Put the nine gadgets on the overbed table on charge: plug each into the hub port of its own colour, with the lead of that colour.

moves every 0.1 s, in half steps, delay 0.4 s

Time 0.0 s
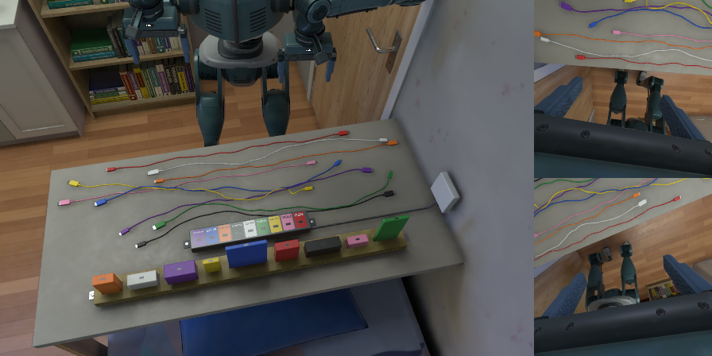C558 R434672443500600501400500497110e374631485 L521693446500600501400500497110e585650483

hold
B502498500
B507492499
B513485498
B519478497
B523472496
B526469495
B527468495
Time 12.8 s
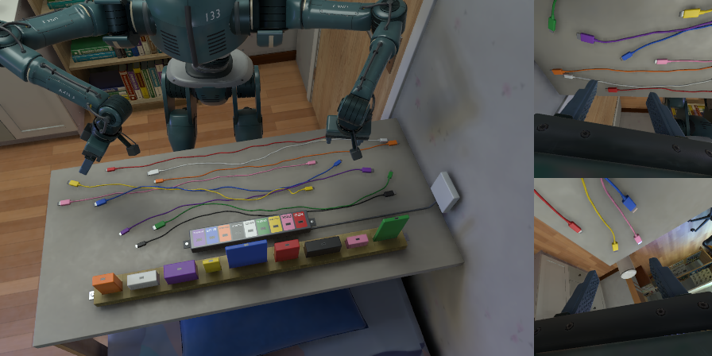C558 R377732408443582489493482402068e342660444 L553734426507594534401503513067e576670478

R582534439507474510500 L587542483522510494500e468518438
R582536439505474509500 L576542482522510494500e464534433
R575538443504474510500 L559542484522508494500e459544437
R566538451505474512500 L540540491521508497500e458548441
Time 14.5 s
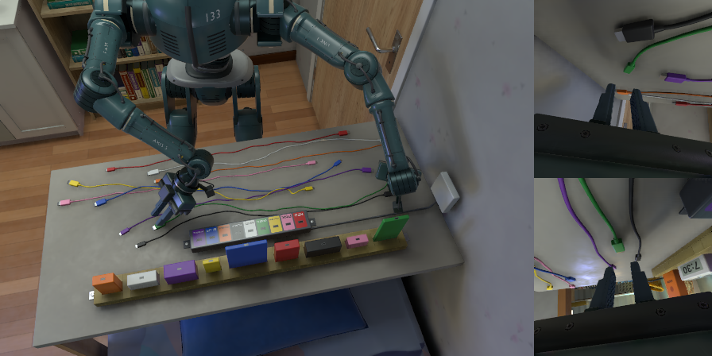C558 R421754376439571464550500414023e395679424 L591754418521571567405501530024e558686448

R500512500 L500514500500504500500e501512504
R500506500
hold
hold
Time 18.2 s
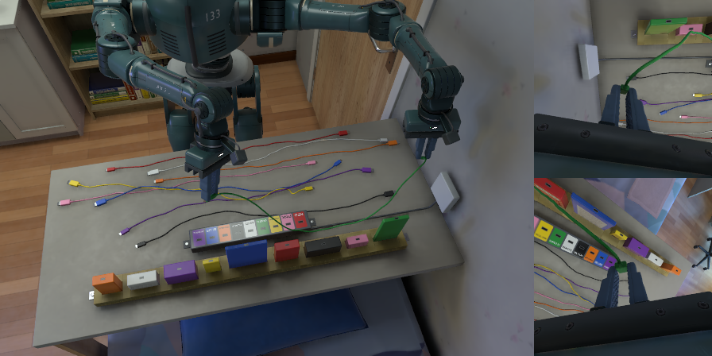C558 R467698363491591459444461427014e413659431 L590703392511598485401512506010e573667473

R546562515487524474500e486520491 L460500456476492503500
R535570514487524474500e479518489 L468510450476492503500
R526574517489524473500 L477518445473494503500
R520576519489522473500 L486530448473494503500
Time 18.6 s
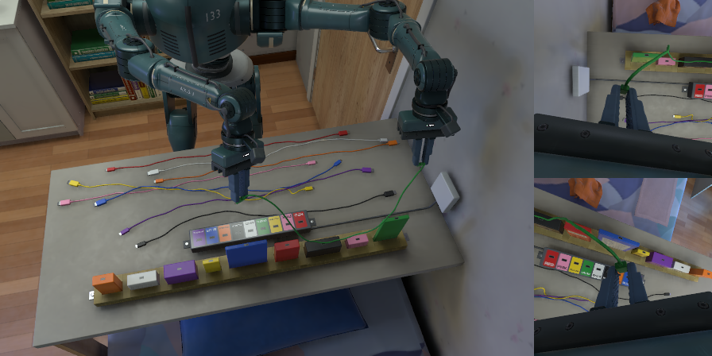C558 R483704364501587451425468442014e421663434 L584698383510594466401510497010e573667473

R516578518489524473500 L492538456473492503500
R515578513489524473500 L495548467474492504500
R514578512487522474500 L497556479476492503500e510518520
R511574509490520477500e507536499 L498556486477494502500
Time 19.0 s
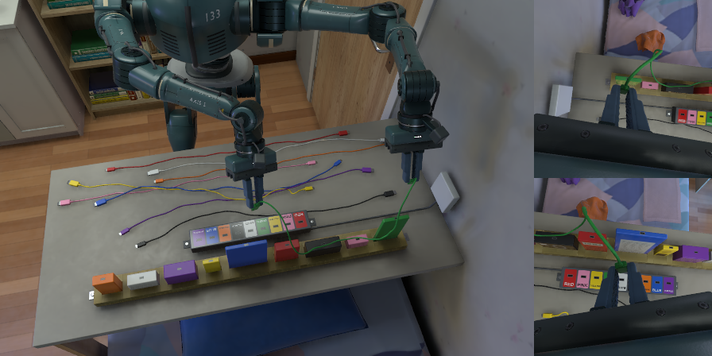C558 R490719368508582443411480459014e418668431 L578701372511586450401507490010e574669473

R507566507492516483500e507534502 L498550491483496502500
R504554504496510490500e510532502 L497544497491498502500
R503544503e510524502 L497534500
R500528500e503520503 L499522501
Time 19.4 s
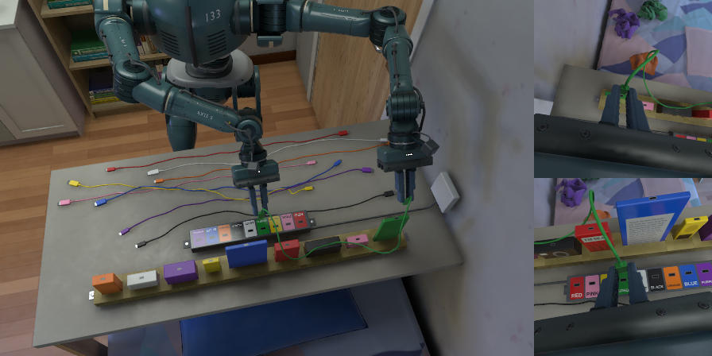C558 R493736371513574434403495476014e416676429 L576712365512576436401502483010e575673475

R500516500e497522500 L500512500
R499506499e494512500 L500506500
Re500500500
hold
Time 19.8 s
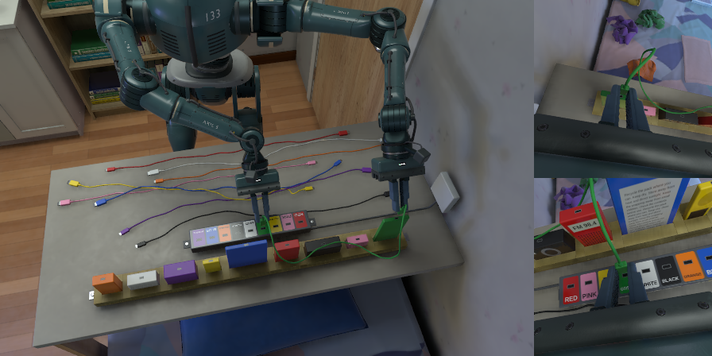C558 R494747371513572432402501482014e419683430 L576720365512572431402500482010e576676477

hold
hold
R501506501 L500504500
R501512504 L500512500
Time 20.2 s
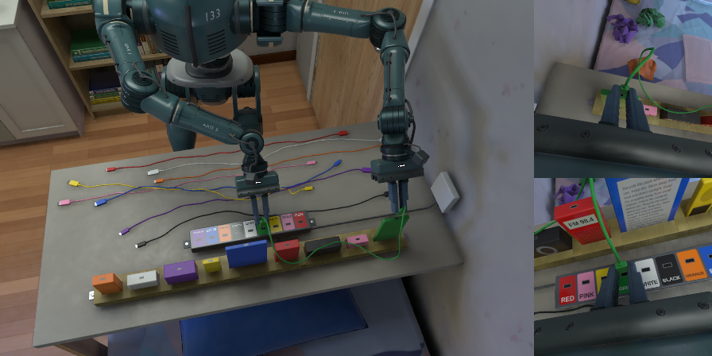C558 R494749371513572432402501482014e418686430 L576722365512572431402500482010e576676477

R501522504499500499500 L500520500
R501526501 L500526500
R500530500501500499500 L499528501
R500530503503500500500 L500528503
R498532504504500502500e500528503 L500532503504500502500
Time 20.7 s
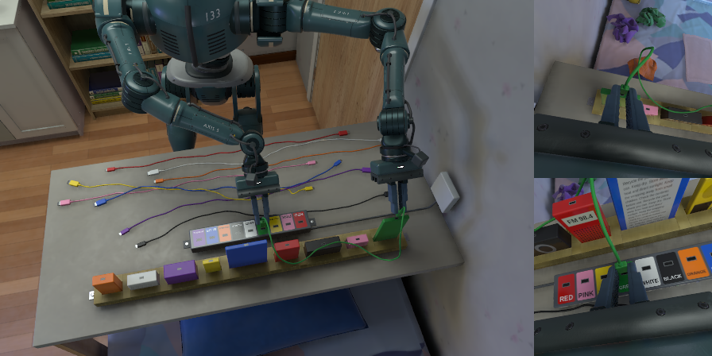C558 R494750372513572432402501482014e419686430 L576723365512572432402499482010e576677477

R498536504507500502500e497534503 L501536501
R500540506 L501540501
R500544506 L501544501
R500544506513500502500 L501544501511500503500
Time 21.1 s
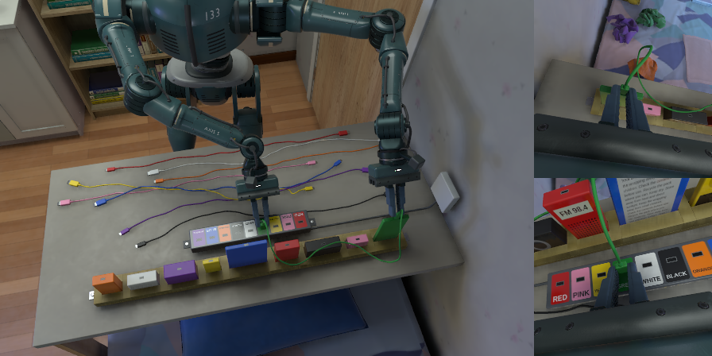C558 R494754372514571431402502482014e419689430 L576727365513570430402500482010e576678477

hold
hold
R500524503 L500522500
R500506503513500502510 L500504503511500503513
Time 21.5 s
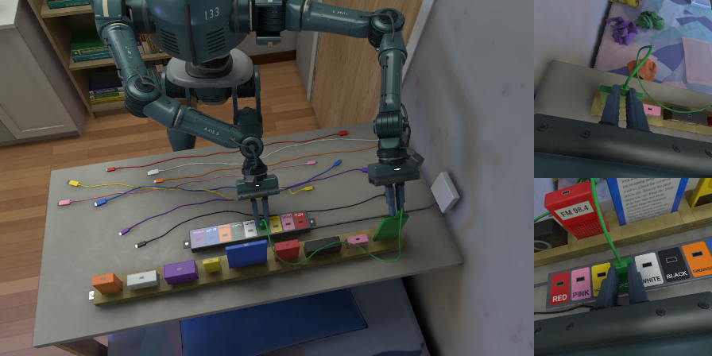C558 R494754372514569429402502482014e419692430 L576727365513569429402499482010e576678477

R500502503510500502509 L499500501
hold
hold
hold
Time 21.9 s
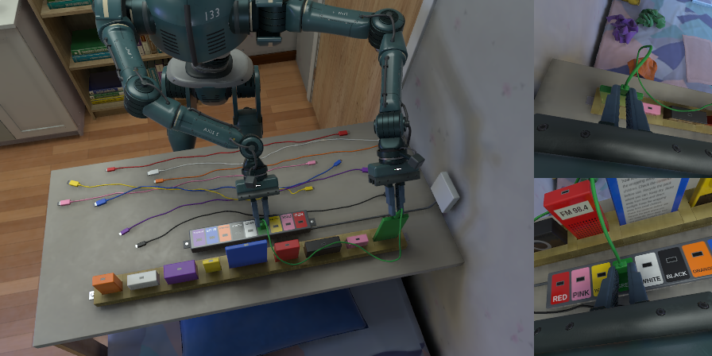C558 R494754372514571431402502482015e418692430 L576727365513571430402499482010e576678477

hold
hold
R498496507 L500498503
R498490515 L500496508
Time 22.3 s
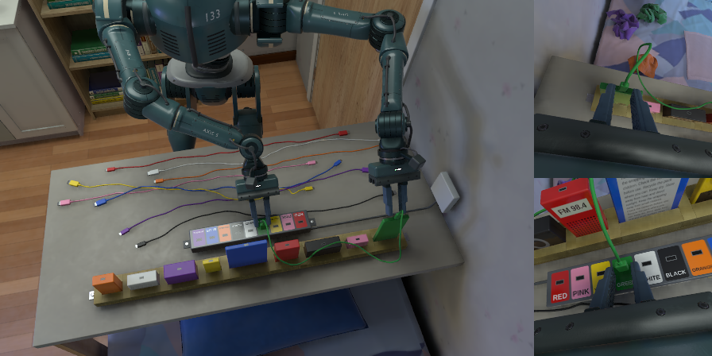C558 R494754372514573433402502482023e418692430 L575727366512573432402499482023e576678477

R494478527 L498490518
R491466538 L494484527501500499500
R487452542504494507500e476454489 L491480532507504496500
R487442542508486515500 L487480533513510491500
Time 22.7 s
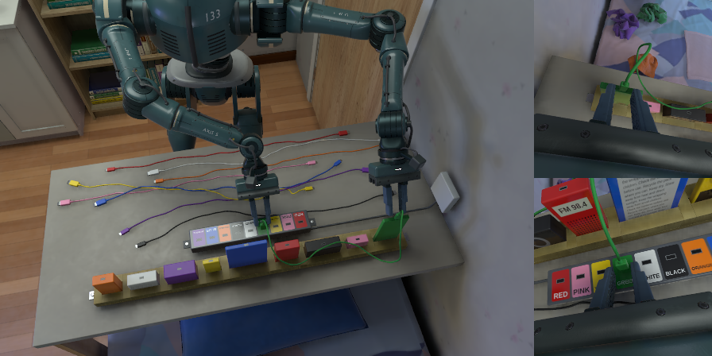C558 R494754373514573433402502482023e417691430 L575726366512573433402499482023e576678477

R485434538510482520500 L486480535519516488500
R486432532514478525500 L483480535523520487500e500484503
R479432524516476526500 L479480533525522486500
R471434518514476528500 L476482530525520483500
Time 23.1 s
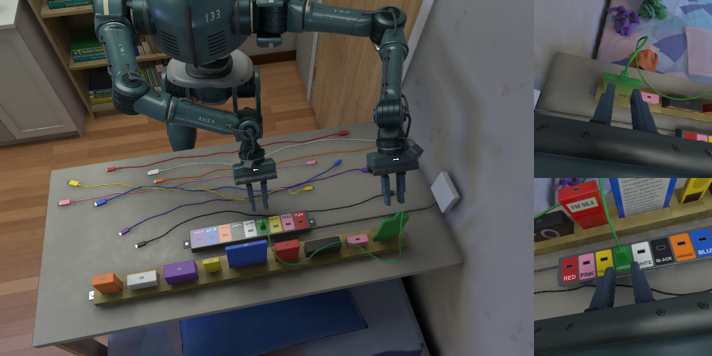C558 R491745381513575435402499479023e413685428 L574723372512575435401502484023e578679482

R453448505513476526500 L480490532525520483500
R439462496513474526500 L486496532523520484500
R428476487514476528500 L498510534525520486500
R426488481514476528500 L513522532526520484500
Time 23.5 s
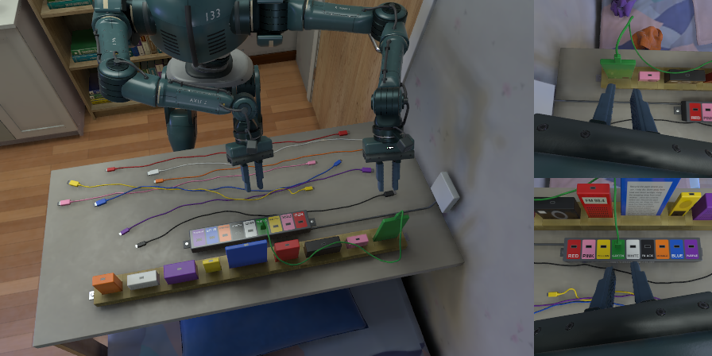C558 R487730388510583445409485462023e409673427 L570718379511584446401514500023e578676483

R425498477514476525500 L523528528526520484500
R426504475514476525500e463492498 L524530524523522484500
R426508475514476528500 L524528521523522484500
R428510474513476529500 L527528521525520483500
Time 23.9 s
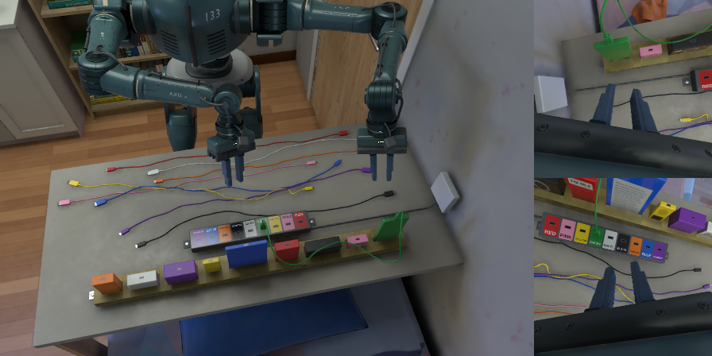C558 R474723386502589454422473444023e401667426 L568718387515591460405524519023e577675481

R426512472513476526500 L527530518525520483500
R428514474514474525500 L526530517523520484500
R429516473514474528500 L525530518523520484500e494492484
R429518473514476528500 L526532517523520484500
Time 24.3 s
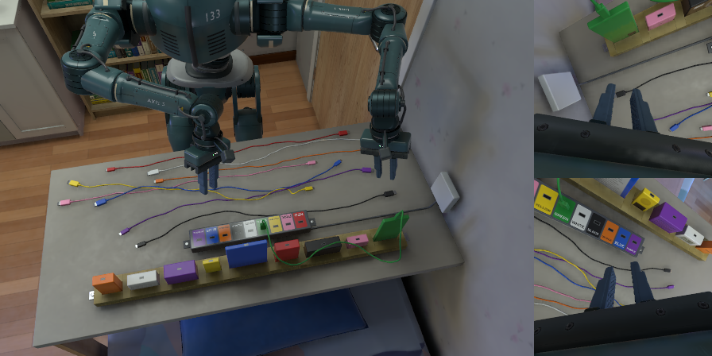C558 R458723381492593463440466428023e392666426 L573724392521594474413530539023e577675480

R432520473513476526500e489502499 L523532514523520484500
R432524473513476526500 L521536514526520484500
R432526473513476526500 L518536514525520483500
R433532474513476526500 L518538514523520484500
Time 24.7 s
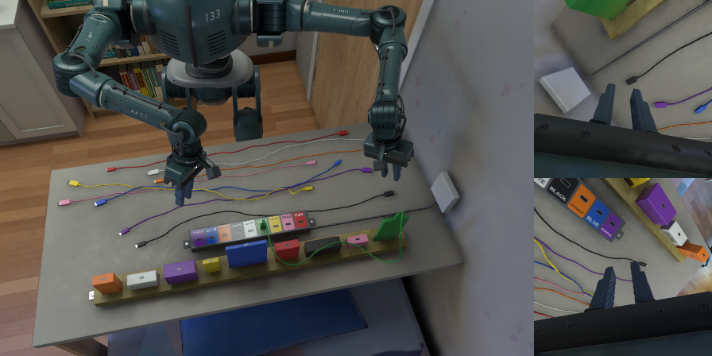C558 R442727375480593470462464415023e387667425 L579731396529595488424531557023e576674477

R437536476513474526500 L516538512523520484500
R442540477514474528500 L515540511523522484500
R444548477513476526500 L510540508523522484500
R453554481513476526500 L508540506523520484500
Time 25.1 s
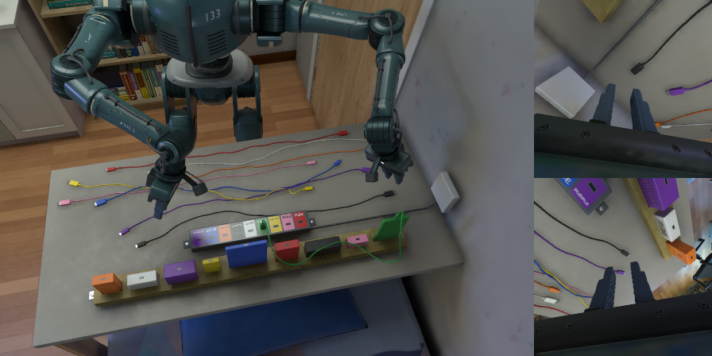C558 R427732369467591474485468406023e384669425 L584739399540592500438527573023e574674472

R464558484513474526500e521528497 L505540506523520484500e487524471
R476556489513474526500 L504538504523520484500
R487548495513476526500 L503530503523520484500
R494540497512476525500 L500522500523520484500
